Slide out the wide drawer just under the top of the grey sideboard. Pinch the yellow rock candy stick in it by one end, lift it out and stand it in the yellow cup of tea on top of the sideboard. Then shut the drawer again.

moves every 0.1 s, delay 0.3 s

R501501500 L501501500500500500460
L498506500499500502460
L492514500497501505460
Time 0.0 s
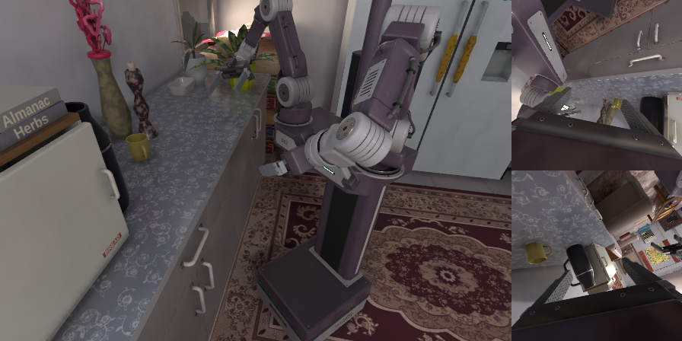C535 R469590515465539415587479455110e518523533 L518591399465560572417516447110e571522396

R500501499 L487522501495501508460
L483529501493502510466
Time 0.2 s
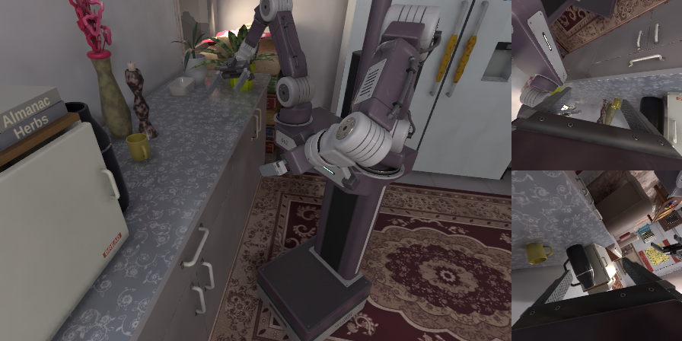C535 R469590515465539415587479455110e518523533 L518592399465560572417516447096e571522397

L480535501491502512500
L477538502490502513500
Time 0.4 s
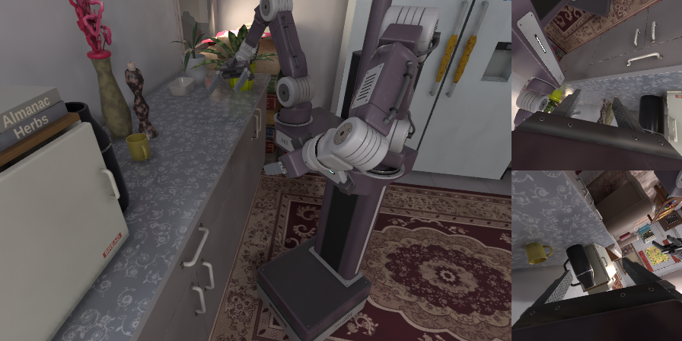C535 R469590515465538415587479455110e518523533 L516595399463560571416510447070e570522396

L476540502489502514500
L476541502488501514500
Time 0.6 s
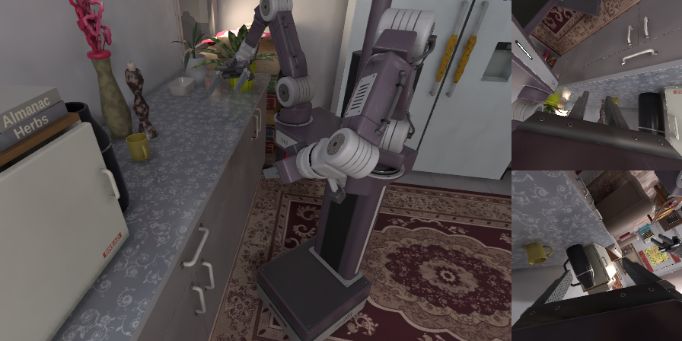C535 R469590515465539415587479455110e518523533 L510604399458561567414498449036e567524394

L477541502488501514500
L477541503488502513500
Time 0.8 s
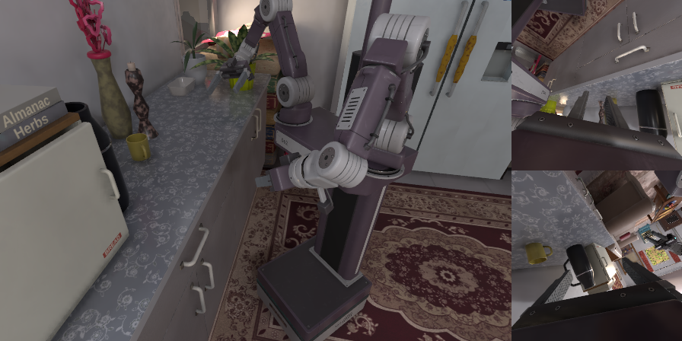C535 R469590515465539415587479455110e518523533 L505612400453561564414485451036e564526392

L477540503487502512500
L478539502487501512500
